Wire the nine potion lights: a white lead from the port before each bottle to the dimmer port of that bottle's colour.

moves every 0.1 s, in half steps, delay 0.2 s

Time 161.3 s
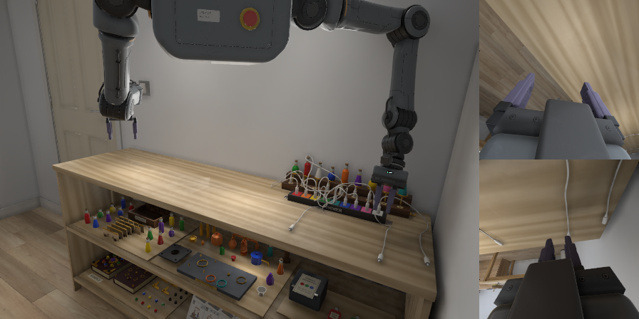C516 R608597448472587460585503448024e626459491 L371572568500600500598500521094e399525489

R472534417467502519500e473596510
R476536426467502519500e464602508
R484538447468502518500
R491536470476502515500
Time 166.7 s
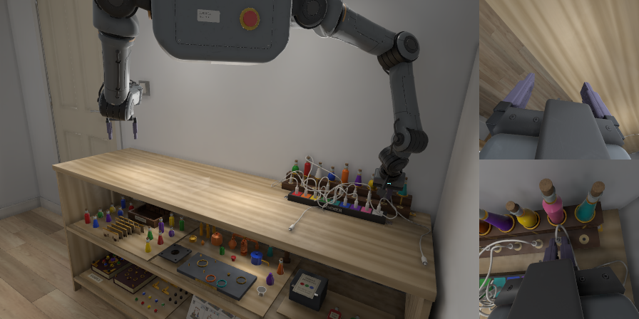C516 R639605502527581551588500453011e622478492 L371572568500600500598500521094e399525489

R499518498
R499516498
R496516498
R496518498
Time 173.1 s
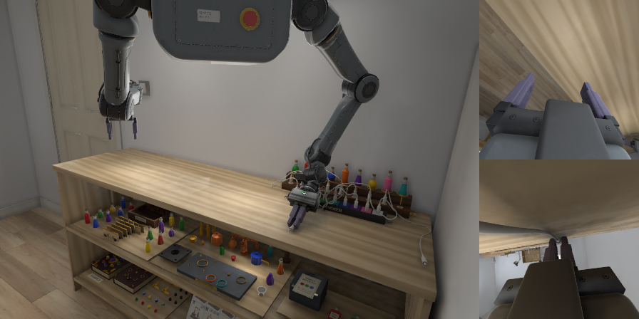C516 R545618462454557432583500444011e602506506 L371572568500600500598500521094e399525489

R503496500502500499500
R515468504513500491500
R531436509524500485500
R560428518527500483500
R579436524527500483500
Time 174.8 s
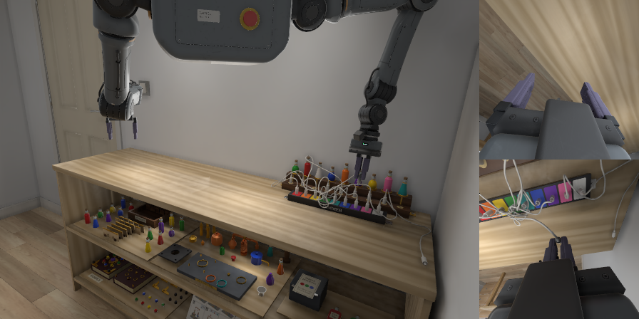C516 R606581481490599487584501446011e625438485 L371572568500600500598500521094e399525489

R612496533530500481500
R609504532530500481500
R595530530532500479500
R582556525532500479500
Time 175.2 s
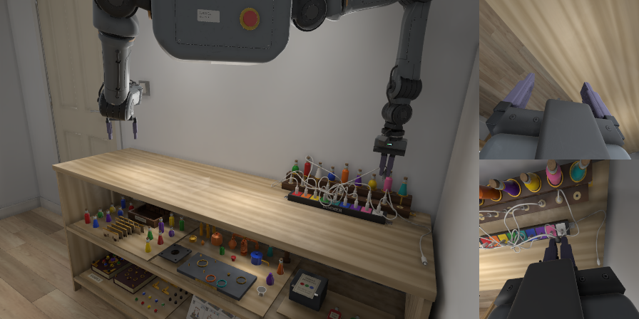C516 R631579489504599509585501447011e625434483 L371572568500600500598500521094e399525489

R559576517531500478500
R538586512531500478500
R514588502532500479500e479656522
R499578496530500481500e473644493
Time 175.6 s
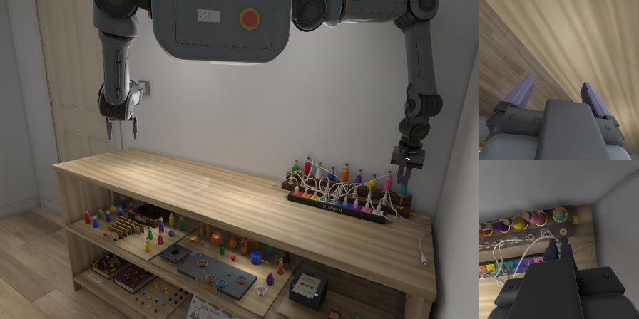C516 R649590494519593532585501448011e626452488 L371572568500600500598500521094e399525489

R495550486519502489500
R493518493508502497500
hold
hold
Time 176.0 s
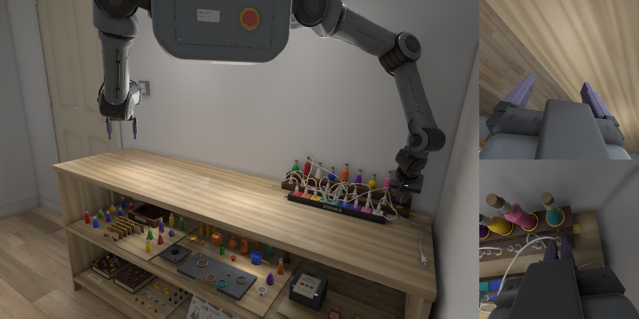C516 R651605494530582550586500448011e622480489 L371572568500600500598500521094e399525489

hold
hold
R500510500
R500520500
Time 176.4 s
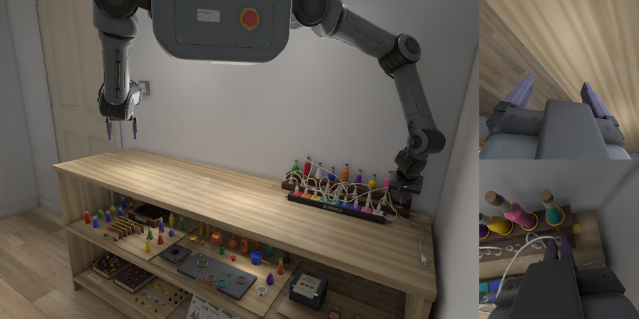C516 R651605494530581550585501448011e622480489 L371572568500600500598500521094e399525489

R499520498
R499516498
R496516498
R496520498
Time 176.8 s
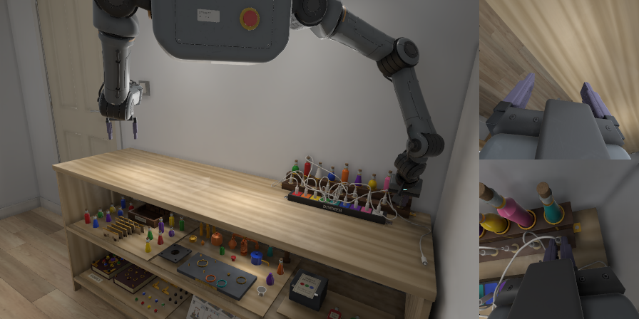C516 R651608494530581550585501448011e621483489 L371572568500600500598500521094e399525489

R495522496497500500500
R495522496
hold
hold
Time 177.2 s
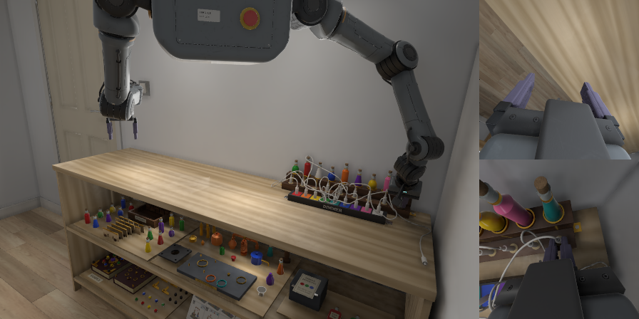C516 R651610494531580551585500448011e620486488 L371572568500600500598500521094e399525489

R497508500
R500502500
R500500500
hold
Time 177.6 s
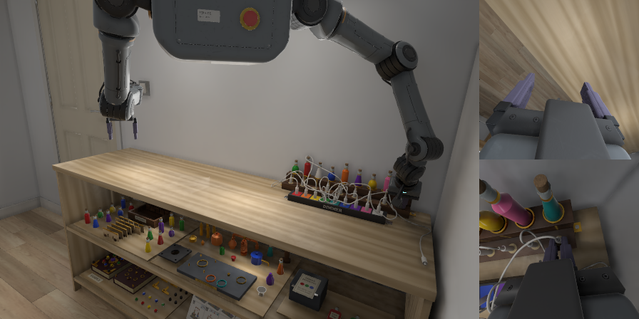C516 R651610494531581551585500448011e620486488 L371572568500600500598500521094e399525489

hold
R500500500500500500513
hold
hold
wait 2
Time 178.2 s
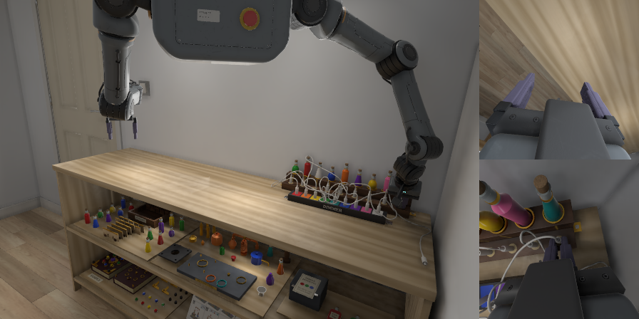C516 R651610494530581550585500448011e620485488 L371572568500600500598500521094e399525489

hold
R498490494491500504500
R492470486477498509500
R494450477468496513500
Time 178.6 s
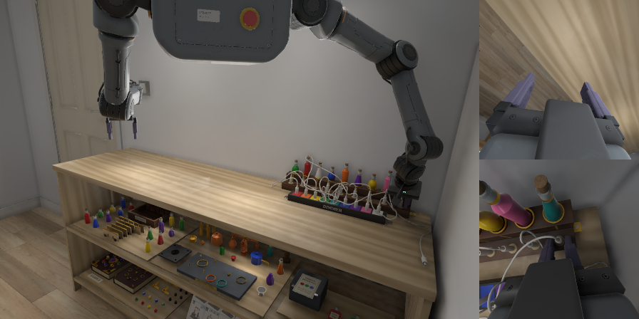C516 R651610494530582549585500448024e620485488 L371572568500600500598500521094e399525489

R491440467466494517500
R487436458466494517500
R488436452464496516500
R487446448464496516500
